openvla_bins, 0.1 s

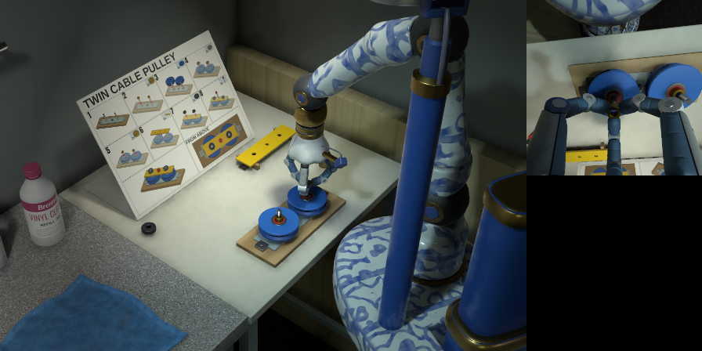R 99 25 1643, 0 78 62, -96 17 -21, 15, tips 0 -16 131, 13 7 130, -13 7 130. Base. Camera 1130, 0 -78 -63

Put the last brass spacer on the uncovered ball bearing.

128 128 128 128 128 128 0 128 128 128 128 128 128 128 128 128 128 128 128
